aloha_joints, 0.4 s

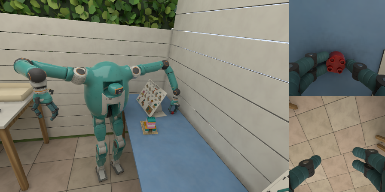R joints 68 109 -52 108 110 -93 -37, 345 -465 333, 0 1 -100, 53 85 0, 50, tips 0 -34 145, 12 33 146, -12 33 146. L joints 44 106 -95 93 -64 34 -116, 208 632 24, -1 -1 -100, -15 -99 1, 26, tips 0 22 146, 12 -20 147, -12 -22 147. Torso joints 485. Base. Camera 1186 -403 827, -75 50 -42, 52 85 9
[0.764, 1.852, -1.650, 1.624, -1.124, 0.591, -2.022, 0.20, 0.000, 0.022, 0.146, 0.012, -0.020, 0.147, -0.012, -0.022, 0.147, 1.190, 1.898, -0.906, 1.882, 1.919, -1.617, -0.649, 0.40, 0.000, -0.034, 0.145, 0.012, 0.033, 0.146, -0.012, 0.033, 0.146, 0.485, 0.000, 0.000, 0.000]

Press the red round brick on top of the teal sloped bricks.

[0.779, 1.894, -1.631, 1.659, -1.137, 0.624, -2.008, 0.06, 0.000, 0.007, 0.140, 0.012, -0.008, 0.143, -0.012, -0.010, 0.143, 1.189, 1.899, -0.907, 1.882, 1.920, -1.615, -0.650, 0.40, 0.000, -0.035, 0.145, 0.012, 0.033, 0.146, -0.012, 0.033, 0.146, 0.485, 0.000, 0.000, 0.000]
